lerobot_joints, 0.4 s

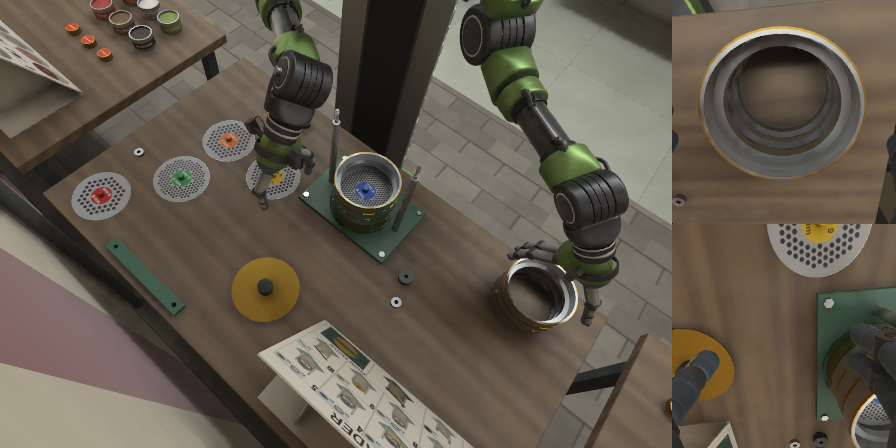R joints -34 -13 111 -30 -75 -124, 385 -72 141, -3 3 -100, -94 33 4, 97, tips 0 -58 145, 12 56 147, -12 56 147. L joints 36 -8 101 -17 -56 -152, 383 473 112, 0 -1 -100, 51 86 0, 126, tips 0 85 140, 12 -84 141, -12 -84 141. Torso joints 751. Base. Camera 788 147 851, -45 -12 -89, -35 93 6
{"right_j1.pos": -34.1, "right_j2.pos": -13.2, "right_j3.pos": 110.8, "right_j4.pos": -30.2, "right_j5.pos": -74.5, "right_j6.pos": -124.0, "right_grip.pos": 77, "right_thumb_x.pos": 0.0, "right_thumb_y.pos": -58.1, "right_thumb_z.pos": 145.4, "right_index_x.pos": 11.5, "right_index_y.pos": 56.3, "right_index_z.pos": 146.5, "right_middle_x.pos": -11.5, "right_middle_y.pos": 56.3, "right_middle_z.pos": 146.7, "left_j1.pos": 36.1, "left_j2.pos": -8.2, "left_j3.pos": 101.0, "left_j4.pos": -17.3, "left_j5.pos": -56.5, "left_j6.pos": -151.7, "left_grip.pos": 100, "left_thumb_x.pos": 0.0, "left_thumb_y.pos": 85.1, "left_thumb_z.pos": 139.6, "left_index_x.pos": 11.5, "left_index_y.pos": -84.2, "left_index_z.pos": 140.6, "left_middle_x.pos": -11.5, "left_middle_y.pos": -84.2, "left_middle_z.pos": 140.5, "t1.pos": 751.5, "forward.pos": 0.0, "left.pos": 0.0, "turn_left.pos": 0.0}

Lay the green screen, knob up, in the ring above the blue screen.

{"right_j1.pos": -15.0, "right_j2.pos": -17.5, "right_j3.pos": 108.2, "right_j4.pos": -32.0, "right_j5.pos": -67.2, "right_j6.pos": -122.3, "right_grip.pos": 67, "right_thumb_x.pos": 0.0, "right_thumb_y.pos": -49.2, "right_thumb_z.pos": 145.4, "right_index_x.pos": 11.5, "right_index_y.pos": 49.3, "right_index_z.pos": 146.5, "right_middle_x.pos": -11.5, "right_middle_y.pos": 49.7, "right_middle_z.pos": 146.7, "left_j1.pos": 36.0, "left_j2.pos": -8.2, "left_j3.pos": 100.9, "left_j4.pos": -17.4, "left_j5.pos": -56.5, "left_j6.pos": -151.6, "left_grip.pos": 100, "left_thumb_x.pos": 0.0, "left_thumb_y.pos": 84.8, "left_thumb_z.pos": 139.2, "left_index_x.pos": 11.5, "left_index_y.pos": -84.3, "left_index_z.pos": 140.5, "left_middle_x.pos": -11.5, "left_middle_y.pos": -84.3, "left_middle_z.pos": 140.4, "t1.pos": 751.5, "forward.pos": 0.0, "left.pos": 0.0, "turn_left.pos": 0.0}
